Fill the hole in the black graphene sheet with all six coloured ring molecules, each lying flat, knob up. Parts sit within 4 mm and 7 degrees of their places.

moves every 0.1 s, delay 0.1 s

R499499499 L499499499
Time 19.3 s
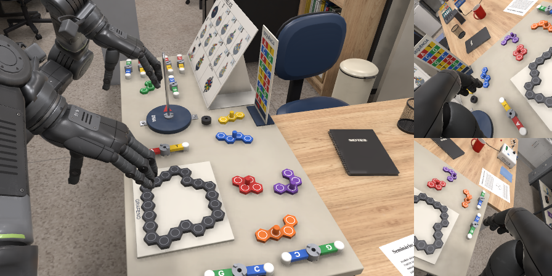C539 R462598347500600500599500513096t515488623i521606624m504606625r487607622l472604602e452583274 L455603425500600500401500487096t515512623i521394624m504394625r487393622l472396602e403609470

R498496499 L498495499
R496488498500500499500e497491500 L497488499500500499500e498491499
R495479498e493482499 L496479498e496483498
R494472498e491476498 L495472498e496477497
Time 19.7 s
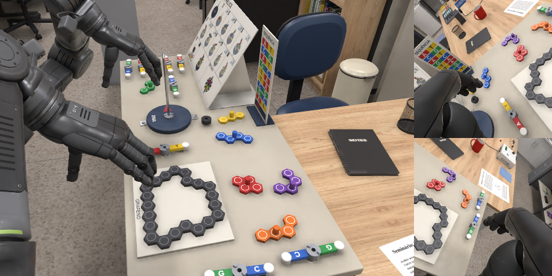C539 R461593347501600500599499513096t515488623i521606624m504606625r487607622l472604602e450579274 L454598425501600500401501487096t515512623i521394624m504394625r487393622l472396602e402605470

R497471498500500499500e491476499 L496470498501500499500e499477495
R500472499e491475499 L499471499e499477495
R501475499e491476498 L500475499500500500500e498478495
R500478499e492477498 L501477499e498480496
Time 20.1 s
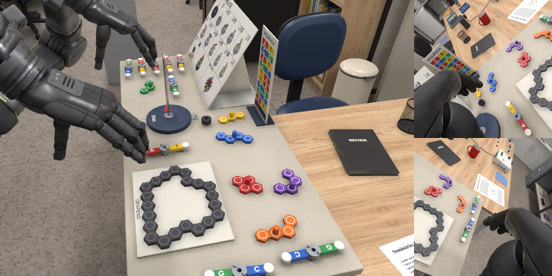C539 R460582346502600500599499513096t515488623i521606624m504606625r487607622l472604602e446569273 L453587425501600500401501487096t515512623i521394624m504394625r487393622l472396602e401595468

R500478499e492477498 L500477498e498480496
R500478499e492477498 L500477498e498480496
R501477499e492478498 L500478499e498480496
R501480499501500501500e494480499 L501481499e498482496
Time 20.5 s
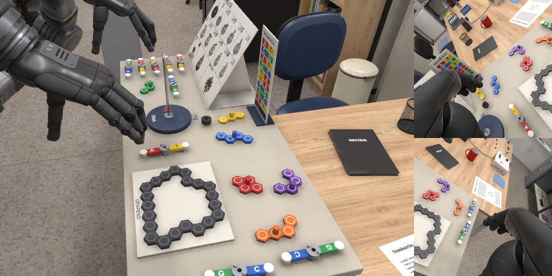C539 R460574347502600500599499513096t515488623i521606624m504606625r487607622l472604602e444562273 L454579425501600500401501487096t515512623i521394624m504394625r487393622l472396602e400589466

R502482499e495481498 L501482499500500501500e498483497
R502486499e495481497 L502485499e496483498
R502492499500500500500 L502492499
hold
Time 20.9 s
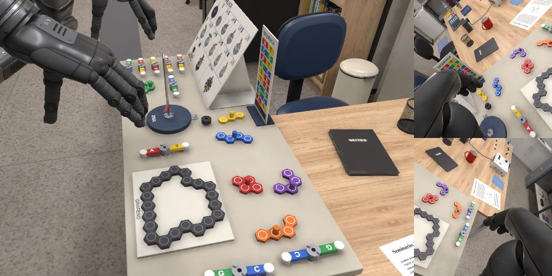C539 R461567347500600500599500513096t515488623i521606624m504606625r487607622l472604602e441553272 L455572425500600499401500487096t515512623i521394624m504394625r487393622l472396602e399581465

hold
R499498499500500500500
hold
hold
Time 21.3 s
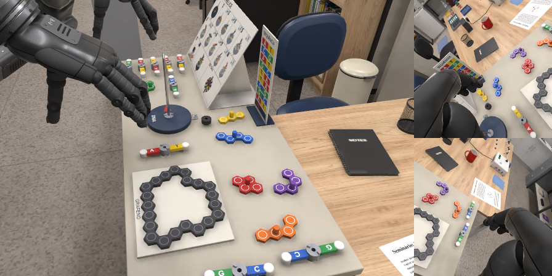C539 R462568347500600500599500514096t515488623i521606624m504606625r487607622l472604602e441553272 L455573425500600500401500487096t515512623i521394624m504394625r487393622l472396602e399581465

hold
Lr500502500
Li501500500m501500500r500520501l501508504
Li502500500m502500500r501552487l503537506
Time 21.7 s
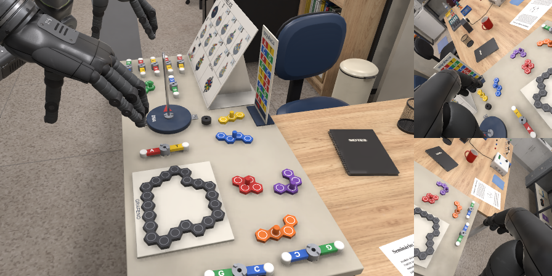C539 R462568347500600500599500514096t515488623i521606624m504606625r487607622l472604602e441553272 L455573425500600500401500487096t515512623i521394624m504394625r487395622l472396602e399581465

Li502500500r502562458l507561486
Lr502542447l506554460
Lr502515460l505527456
Lr501502486l501504473
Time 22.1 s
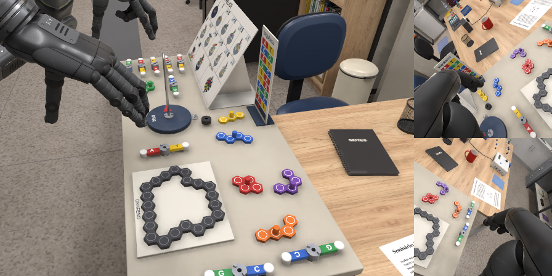C539 R462568347500600500599500513096t515488623i521606624m504606625r487607622l472604602e441553272 L455573425500600500401500487096t515512623i523394624m506394625r490460571l479462572e399581465

Lr500500498l500500491
L499499502t500498501i501506501m500503500r500500497l500499495
L498502514500501500500t500492501i501511501m500508500l500500496e484499509
L497507529500503500500t500489501i500514501m500512500e468500517
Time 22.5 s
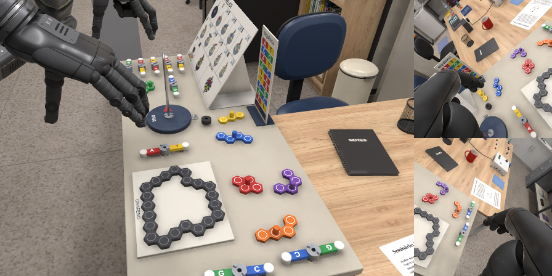C539 R462568347500600500599500513096t515488623i521606624m504606625r487607622l472604602e441553272 L455573427500600500401500487095t515509624i524401625m506397625r490460567l479461561e397581466

L495516544500504500500t500487501i500512500m500512500e456508522
L494525551500505500500t500488500i500511500m500512500
L494533554500505500500t500488500i500511500m500512500
L495535553500505500500t500488500i500512500m500512500
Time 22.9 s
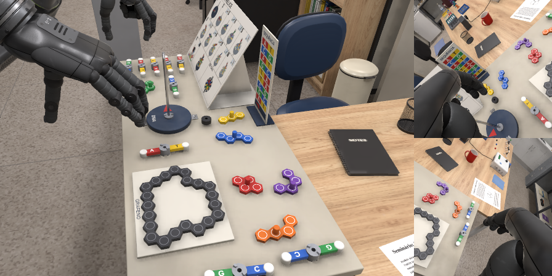C539 R461568347500600500599500514096t515488623i521606624m504606625r487607622l472604602e441552272 L453583447500600499400500494064t515494624i524416626m506413625r490460566l479461560e379587474

L495536553500505500500t500488500i500512500m500512500
L495536553501506500500t500489500i500512500m500512500
L494536554501506499500t500490500i500506500m500512500
L495536553500505499500t500491500i500505500m500505500
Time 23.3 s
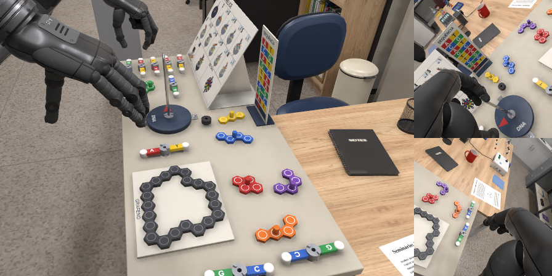C539 R462568347500600500599500513096t515488623i521606624m504606625r487607622l472604602e441552271 L451599469499600500400499502036t515480625i524430626m506428625r490460566l479461560e363593477

L495537554500505500500t500497500m500504500
L495537553501506500500t500497500
L495538552501506500500t500496499i500503499m500504499
L495540551501505499500t500498500i500500499m501501500
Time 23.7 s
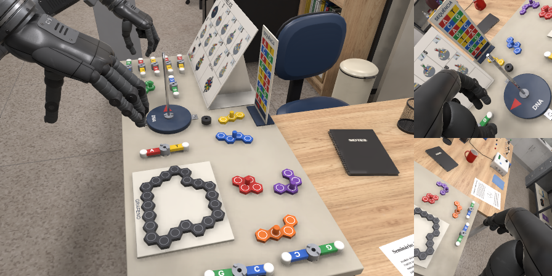C539 R462568347500600500599500513096t515488623i521606624m504606625r487607622l472604602e441553271 L449613489499600500400499509029t515476625i524432626m506432625r490460566l479461560e357594478

L495543549501505499500i500499500
L495545547501505500500
L496545540500505500500
L497543534500505500500
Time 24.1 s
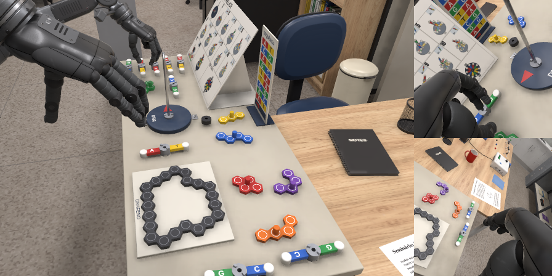C539 R462568347500600500599500513096t515488623i521606624m504606625r487607622l472604602e441553271 L447633511499600499401500517027t515474625i524432625m507433625r490460566l479461560e360597477

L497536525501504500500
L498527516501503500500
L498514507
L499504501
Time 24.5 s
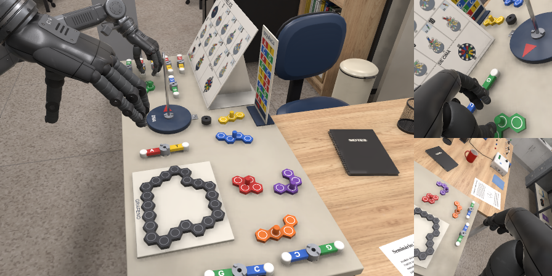C539 R462568347500600500599500514096t515488623i521606624m504606625r487607622l472604602e441553271 L447645519499600500402499521027t515474625i524432625m507433625r490460566l479461560e365600477

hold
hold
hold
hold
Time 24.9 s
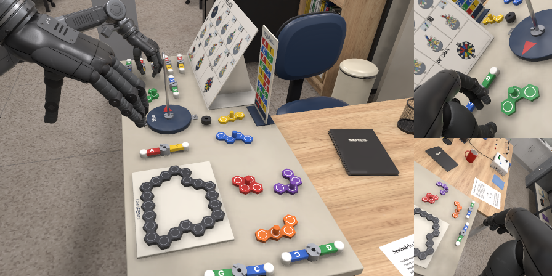C539 R462568347500600500599500513096t515488623i521606624m504606625r487607622l472604602e441553271 L447646519499600500402499521027t515474625i524432625m507433625r490460566l479461560e366600477

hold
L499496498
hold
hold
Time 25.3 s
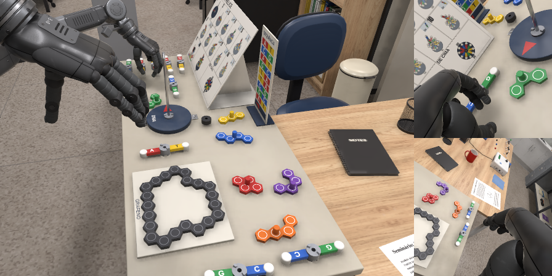C539 R462568347500600500599500513096t515488623i521606624m504606625r487607622l472604602e441553271 L447645519499600500402499521027t515474625i524432625m507433625r490460566l479461560e366600477

L499498498
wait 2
L504498486
L509498472
L514498458
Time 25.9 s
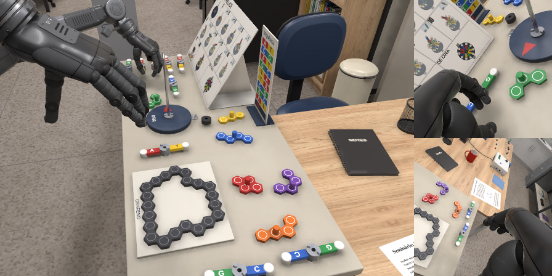C539 R462568347500600500599500514096t515488623i521606624m504606625r487607622l472604602e441553271 L448645515499600500402499521027t515474625i524432625m507433625r490460566l479461560e363600477

L516498452
L514499457
L510499469
L505499484500500499500
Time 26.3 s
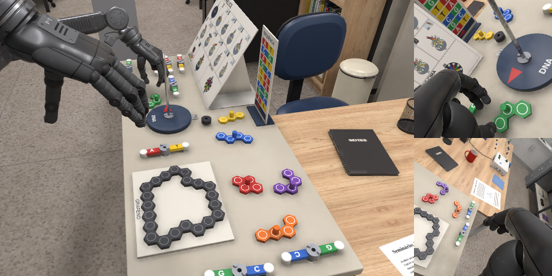C539 R462568347500600500599500513096t515488623i521606624m504606625r487607622l472604602e441553271 L454645499499600500402499521027t515474625i524432625m507433625r490460566l479461560e360599477

R499499499
L499498499
hold
hold
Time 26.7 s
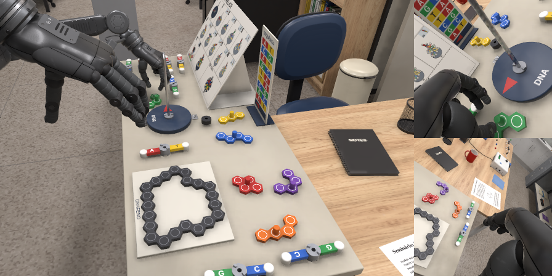C539 R462568347500600500599500513096t515488623i521606624m504606625r487607622l472604602e441553271 L455645496500600500402500521027t515474625i524432625m507433625r490460566l479461560e360599477

L499507499
L499517500
L499523500
L499522499t500497500i500503500m500503500
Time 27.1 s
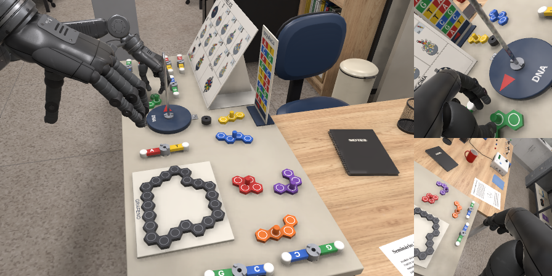C539 R462568347500600500599500513096t515488623i521606624m504606625r487607622l472604602e441553271 L455651497500600500402500521027t515474625i524432625m507433625r490460566l479461560e360600477

L499516499t500495500i500505500m500505500
L499509499t500495500i500505500m500505500
L499503499t500495500i500505500m500505500
Lt500495500i500505500m500505500
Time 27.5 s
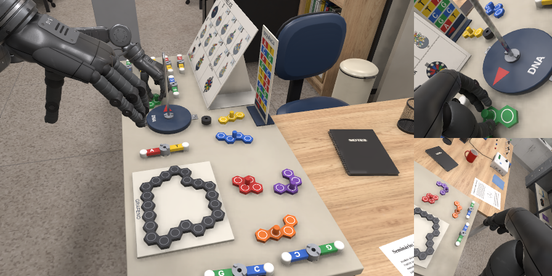C539 R462568347500600500599500514096t515488623i521606624m504606625r487607622l472604602e441553271 L455656497500600500402500521017t515469625i524437625m507437625r490460566l479461560e360601477

Lt500495500i500505500m500505500
Lt500495500i500506500m500506500
Lt499500500i500506500m500501500
L500499499i500506499
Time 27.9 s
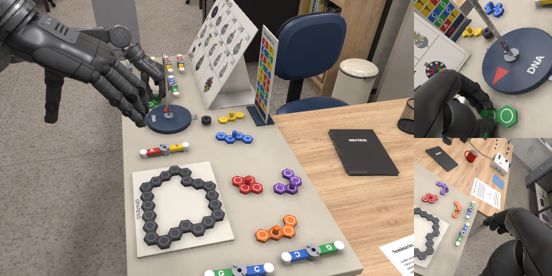C539 R462568347500600500599500513096t515488623i521606624m504606625r487607622l472604602e441553271 L455656496500600500402500521008t515466625i524443626m507442626r490460566l479461560e360601477

Lt500497499i500504500m499503499
Lt501492498i499501499m499505498r500499499l500500499
Lr500500497l500500498
L499495499t500494499r500500497l501500497
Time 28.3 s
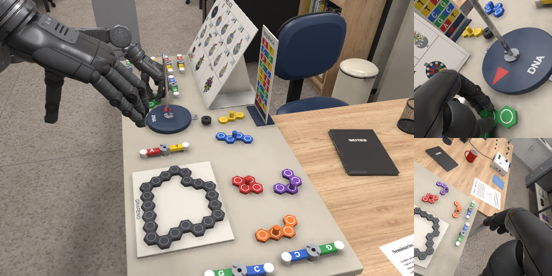C539 R462568347500600500599500513096t515488623i521606624m504606625r487607622l472604602e441553271 L455657497500600500402500521006t515466625i524446626m506443626r490460565l479461559e360601477

L499490499m500503499r500500497l501499498
L499481499i500501500r500499499
L499471498t499496499
L499468499m500503499
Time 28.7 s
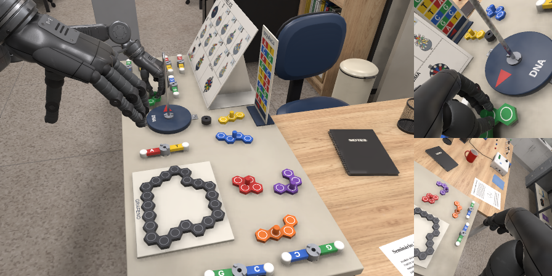C539 R462568347500600500599500514096t515488623i521606624m504606625r487607622l472604602e441553271 L455652497500600500402500521007t516465625i524445625m506442626r490460562l479460557e360600477

L499473499
L499482499r500500501l500500501
hold
hold
